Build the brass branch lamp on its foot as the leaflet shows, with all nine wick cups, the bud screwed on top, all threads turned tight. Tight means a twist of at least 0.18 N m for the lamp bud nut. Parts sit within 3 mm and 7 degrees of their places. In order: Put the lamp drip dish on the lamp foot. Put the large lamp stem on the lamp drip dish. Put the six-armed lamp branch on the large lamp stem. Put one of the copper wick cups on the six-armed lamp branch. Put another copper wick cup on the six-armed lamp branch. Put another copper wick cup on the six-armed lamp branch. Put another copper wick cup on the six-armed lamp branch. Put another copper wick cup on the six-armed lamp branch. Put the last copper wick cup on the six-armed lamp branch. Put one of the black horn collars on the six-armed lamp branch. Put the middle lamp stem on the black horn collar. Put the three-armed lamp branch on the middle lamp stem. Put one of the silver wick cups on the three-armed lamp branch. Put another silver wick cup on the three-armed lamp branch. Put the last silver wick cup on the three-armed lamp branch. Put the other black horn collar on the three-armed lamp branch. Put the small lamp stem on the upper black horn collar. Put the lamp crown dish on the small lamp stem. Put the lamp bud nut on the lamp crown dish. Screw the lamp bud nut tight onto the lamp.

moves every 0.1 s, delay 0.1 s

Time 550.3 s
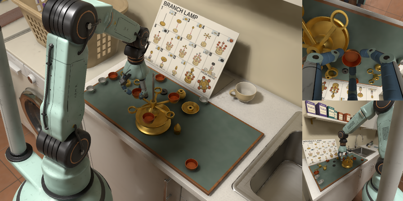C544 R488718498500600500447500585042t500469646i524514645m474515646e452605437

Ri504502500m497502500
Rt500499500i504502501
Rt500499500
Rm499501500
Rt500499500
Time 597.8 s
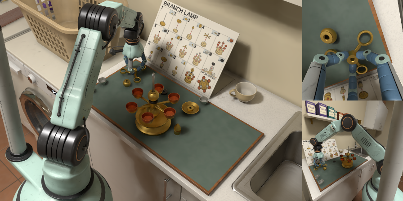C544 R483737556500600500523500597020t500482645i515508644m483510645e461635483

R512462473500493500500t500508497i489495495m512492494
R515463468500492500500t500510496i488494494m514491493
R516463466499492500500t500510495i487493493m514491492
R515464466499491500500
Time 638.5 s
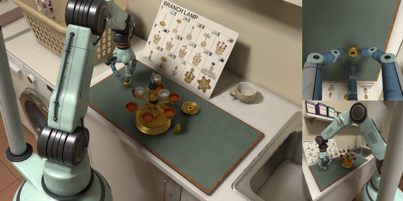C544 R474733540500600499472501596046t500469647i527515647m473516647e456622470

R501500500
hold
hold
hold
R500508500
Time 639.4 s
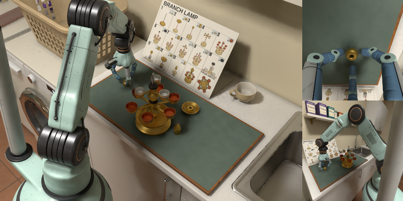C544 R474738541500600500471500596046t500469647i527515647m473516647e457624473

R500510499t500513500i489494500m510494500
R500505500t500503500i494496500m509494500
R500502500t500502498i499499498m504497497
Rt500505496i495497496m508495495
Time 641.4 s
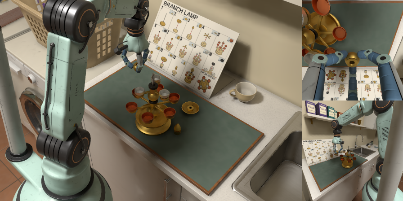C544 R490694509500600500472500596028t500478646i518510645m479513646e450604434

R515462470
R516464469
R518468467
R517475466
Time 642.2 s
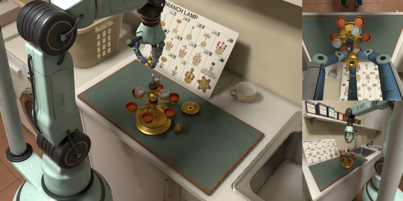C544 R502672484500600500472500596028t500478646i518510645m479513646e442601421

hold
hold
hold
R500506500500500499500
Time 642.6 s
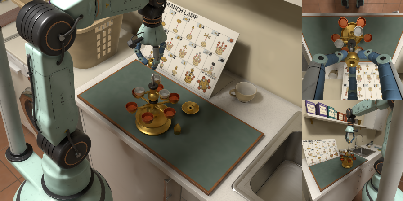C544 R502672483500600499472501596028t500478646i518511645m479512646e442601421

R500511499
R500513499501500499500
R500513499
R500511500
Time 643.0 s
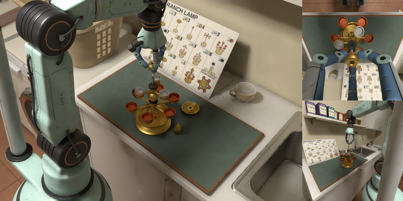C544 R502676483502600500472501596028t500478646i518511645m479512646e442601421

R500508500
R500506500
R500505500
Ri495497498
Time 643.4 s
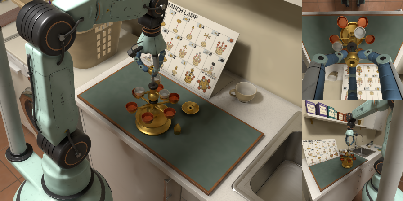C544 R503680483502600500472500596028t500478646i517511645m479512646e442601421

hold
hold
R500504500
R500510500
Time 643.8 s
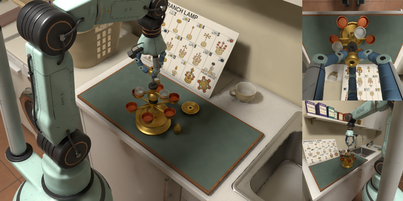C544 R503681483502600500472500596028t500478646i518510645m479512646e442601421

R500515500
R499518499
R499519499
R499516500
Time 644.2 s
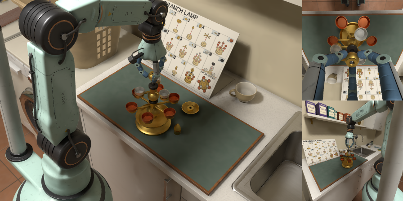C544 R503687483502600500472500596028t500478646i517510645m478512646e443601422

R499511500
R499507500t500506498i497498499m508494497
Rt500502499i499499500m503498499
Rt500499500i501501500m499501500
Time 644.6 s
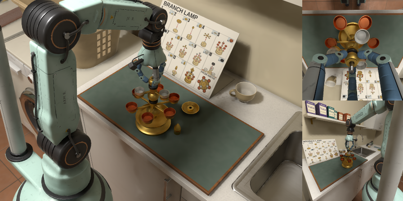C544 R503693483502600500472500596028t500478646i517510645m478512646e444602424

Rt500497500i503502500m497502500
R500500500t500495500i505503500m496502500
Rt500492500i507504501m495503500
Rt500494500i506503501
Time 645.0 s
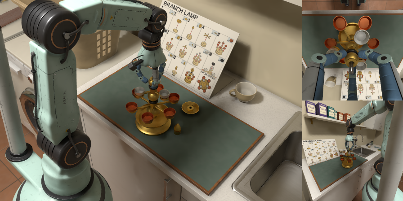C544 R502693483502600500472500596034t500475646i520512645m475514646e444602424

Ri505502501m499501500
hold
hold
R500490500
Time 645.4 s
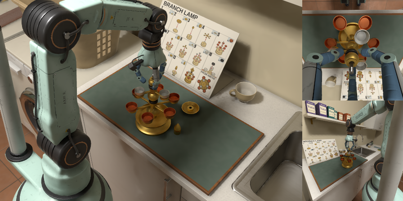C544 R502693483502600500472500596045t500469646i526515646m472516646e444602424

R500479501t500493500i506504500m495503500
R502470506t500481500i517510500m485509500
R506467514500498500500t500481500i517510500m484509500
R512478529500496500500t500487500m488507500
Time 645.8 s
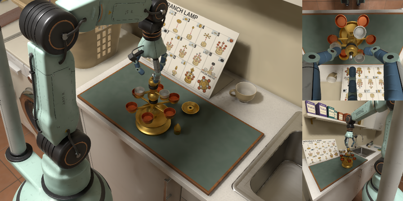C544 R503682485502600500472500596065t500458646i535520647m465520647e443601423

R517494541500494500500
R521506544499493501500
R523514540500493500500
R525525528501493500500
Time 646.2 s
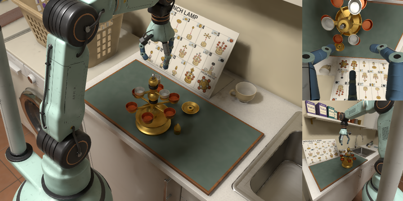C544 R511680502501600499463501593084t500450646i544525646m457525647e453604434

R526535516501493500500
R526541504500494500500
R524544496500494500500
R522545493501493500500
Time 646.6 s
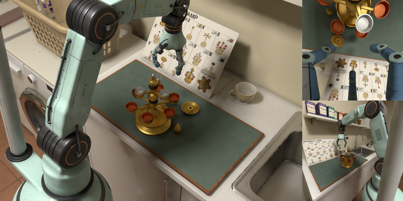C544 R522696508500600499454501589084t500450646i544525646m457525647e464610445

R522544492501493499500
R522544492500493499500
R522544493500493500500
R522543493500494500500
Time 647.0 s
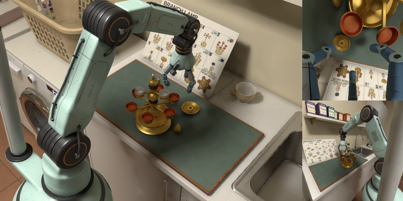C544 R532716504500600500444500583084t500450646i544525646m457525647e472616450

R521540493500494499500
R517533494500495499500
R512523496500496500500
R506512498
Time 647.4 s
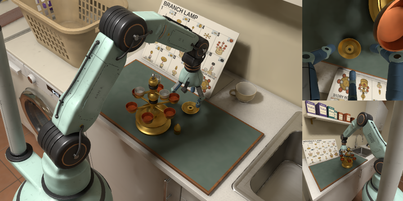C544 R541733501500600500437500578084t500450646i544525646m457525647e483624455

hold
hold
hold
hold
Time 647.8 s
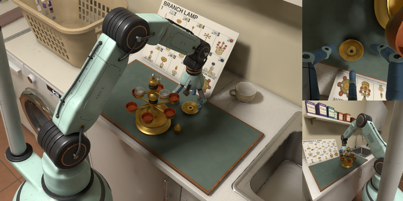C544 R541734501500600500437500577084t500450646i544525646m457525647e483625456

hold
R500507500
R500514500
R501519500
R500520500
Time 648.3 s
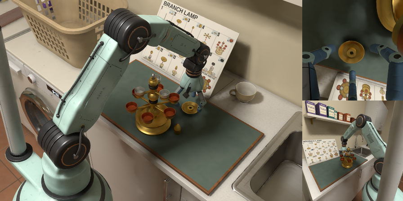C544 R541738501500600500437500577084t500450646i544525646m457525647e484626456

R500516500
R500510500
R500504500
R500501500
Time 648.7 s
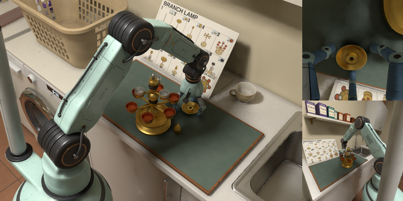C544 R541744501500600500437500577084t500450646i544525646m457525647e487629458

hold
Rt500506500i495497500m505497500
Rt500512500i490494500m511494500
Rt500512500i490494500
Rt500501500i498499500m502499500
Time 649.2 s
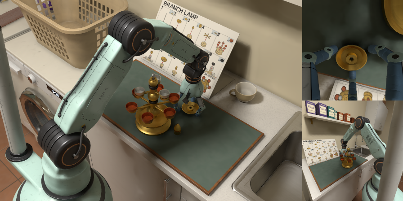C544 R541744501500600500437500577069t500458647i536521647m463522647e487629458

Rt500502499i497498499m504497499
Rt500505499i494496499m508493498
Rt500508498i491495498m510492497
Rt500511498i490494498m512491497
Ri491495498
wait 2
R500491500
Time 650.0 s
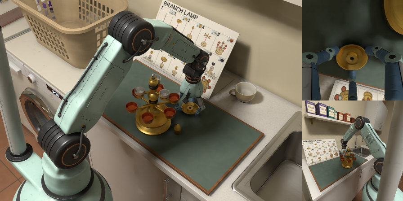C544 R541744501500600500437500577066t500458646i534519646m464521646e487629458

R499481502
R495470508
R490462515
R486457522500501500500
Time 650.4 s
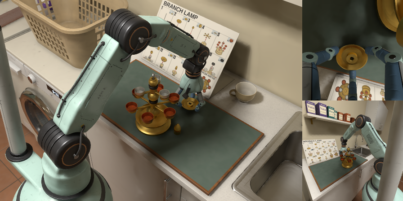C544 R540734504500600500437500578066t500458646i534519646m464521646e482624457

R484457526
R483458527
R483458526
R483458527
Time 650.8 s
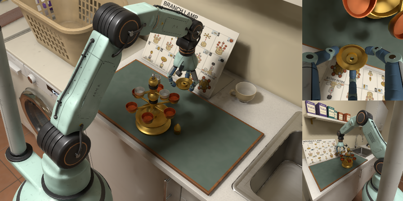C544 R534718513500600500438501578066t500458646i534519646m464521646e477621457

R483458527500501500500
R483459527m511490498
R483459527
R483458527
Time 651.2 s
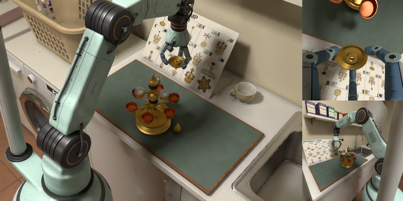C544 R526699525501600499438501579066t500458646i534519646m463521646e472620459

R482458524500501501500
R479458511
R478462494
R480474472
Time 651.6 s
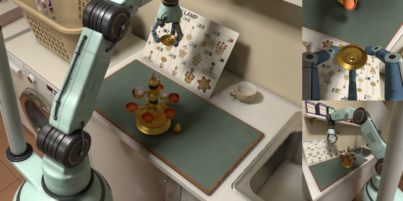C544 R516679534500600499439501580066t500458646i533520646m463521647e467619460

R484488456500501500500
R487496449
R488499448
R488500449
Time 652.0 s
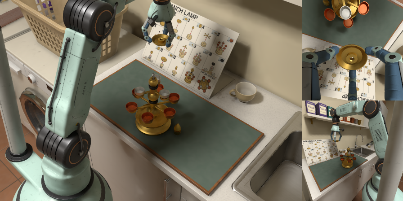C544 R509674515501600500440500580066t500458646i533520646m463521647e457607442

R489499449500501500500
R489499449
R489499453
R492500463
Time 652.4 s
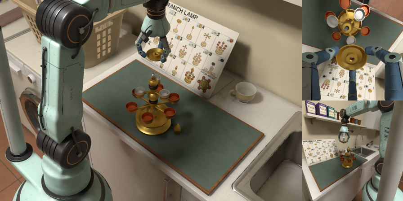C544 R505674495501600501441500581066t500458646i533520646m463521647e448603429

R495500474
R497499488
R499499497
hold
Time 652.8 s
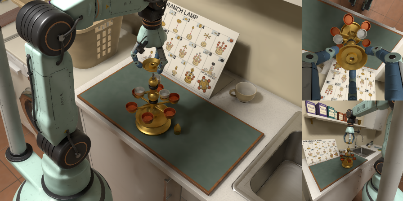C544 R502674483501600500441500581066t500458646i533520646m463521647e442601421

R501500500499501500500
hold
hold
R500504501
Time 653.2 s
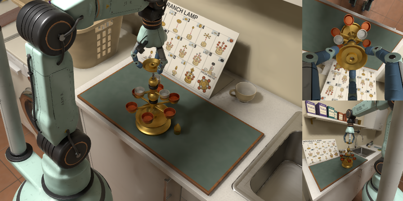C544 R502674483501600499441501581066t500458646i533520646m463521647e442601421

R500510500501500501500
R501513500
R501513500501500500500
R500511500
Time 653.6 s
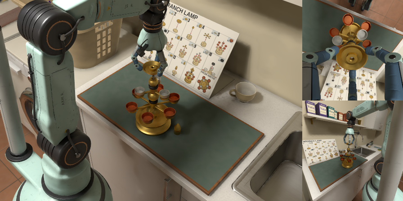C544 R503678483500600500441500581066t500458646i533520646m463521647e443601422

R500508500i492494498m511490497
R500505500
R500505500
hold
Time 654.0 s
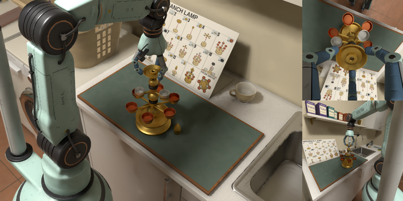C544 R503681483500600501441499581066t500458646i533519646m463520647e443601422

R499501500
hold
hold
R500505500
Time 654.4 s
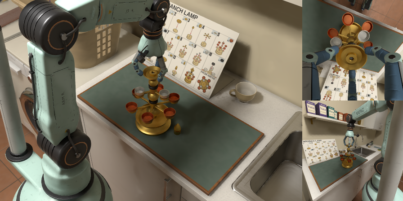C544 R503682483500600501441499581066t500458646i533519646m463520647e443601422

R500511500
R500511500
R500508500t500508499i495496499m509493498
R500504500t500503500i498498500m503498500
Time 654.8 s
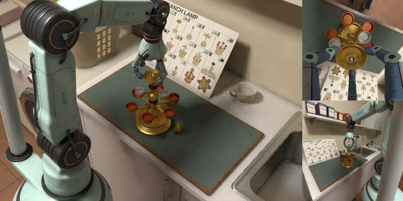C544 R503687484500600501441499581066t500458646i533519646m463520647e444602423

Rt500499500i501501500m499501500
Rt500497500i503502500m497501500
R500501500t500495500i504503500m495502500
Rt500491500i510506500m493504500
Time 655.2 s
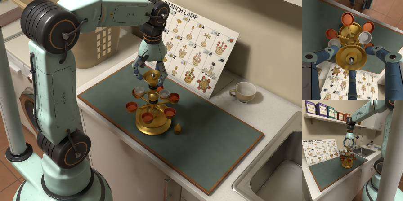C544 R503687484500600501441499581070t500456647i535520646m461521647e444602423

Rt500494500i508505500m496504500
Rt500497500i506503500
hold
hold
R500489500
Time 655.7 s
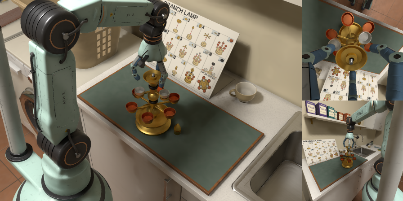C544 R503687483500600501441499581085t500449647i543525646m456525647e444602423

R500478502501499500500t500506500i495497500m505497500
R503475506502497502500t500512500i489494500m510494500
R510478508502495505500t500512500m510494500
R526488496503494506500t500512500i490494500m510494500
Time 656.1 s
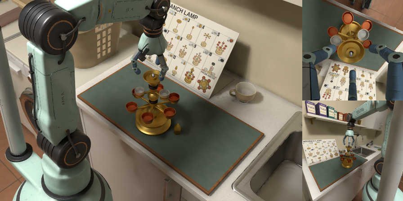C544 R503679485499600502440498580076t500454647i540523646m460523647e443601423

R540496480504493506500t500512500i490494500m511494500
R546500471504493505500t500503499i496498499m504497499
R546504470504493505500t500506498i492495498m509495497
R542514472504493505500t500501500i499500500m502499500
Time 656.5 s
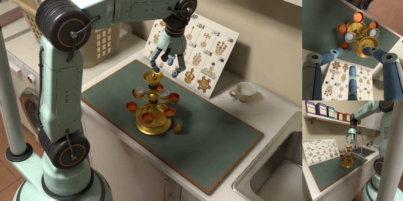C544 R518676478489599507433488573049t500468647i528516646m471517647e451603428

R538525475504493505500t500506499i495497499m505497499
R529537481504493505500t500502501i499500501m500500501
R518547489504493505500t500501500i497498500m503498500
R509552494504493504500t500498501i502501501m499501501
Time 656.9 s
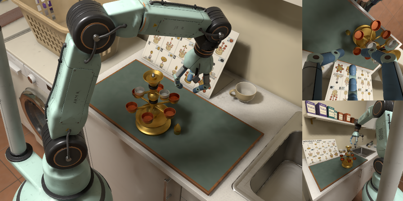C544 R534687467479597512427477564041t500472646i525514645m475514646e466607431

R505554497505493504500t500502499i497498499m504498499
R504553497505494504500t500500501i501500501m499501501
R503553498505494505500
R497552501505494505500t500499501m498501501
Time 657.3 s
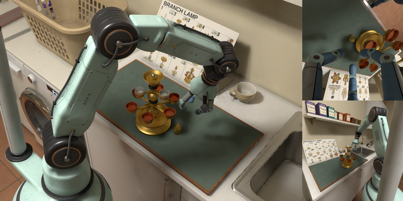C544 R537713465469594517422465552039t500472646i524514646m477514646e483616435

R492547504505494504500
R486533507504495503500
R483518509503497502500
R488507506
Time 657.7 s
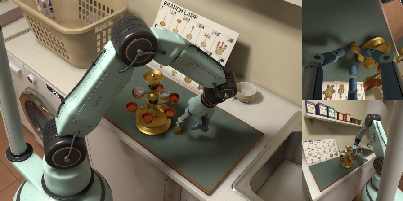C544 R534730467462590520421457544042t500471647i525514647m475514647e490621437

hold
hold
hold
R500500500
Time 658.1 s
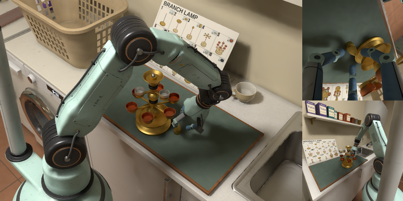C544 R531732469461590520421456542042t500471647i525514647m475514647e489621437

R500500499
R500500498
R500501497
R496508499
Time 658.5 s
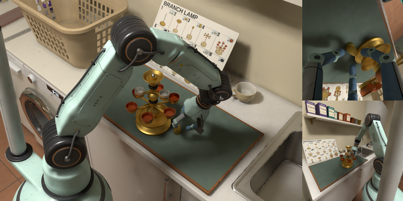C544 R531732468461590521421456542042t500471647i525514647m475514647e489621437

R493516502
R492518504
R493516504
R495511503
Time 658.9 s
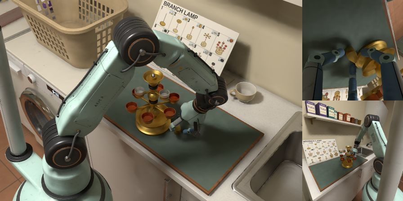C544 R528738469461590520421456542042t500471647i525514647m475514647e491622438

R497507502
R498504501
hold
hold
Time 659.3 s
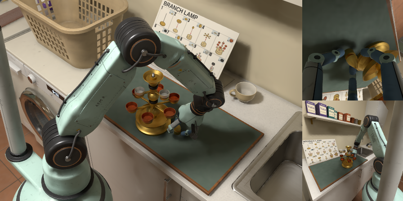C544 R527741470461590521421456542042t500471647i525514647m475514647e492623439

Rt500507500i494497500m506497500
Rt500513500i489494500m511494500
Rt500513500i489494500m511493500
Rt500502499i496498499m503498499
Rt500503497i496498497m506495496
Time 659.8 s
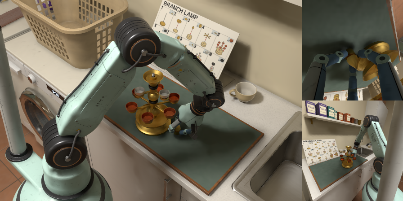C544 R527741470461590521421456542025t500480648i517510647m482512648e491623439

Rt500506496i493496495m510492493
Rt500507496
Rt500504498i497499498m505496497
hold
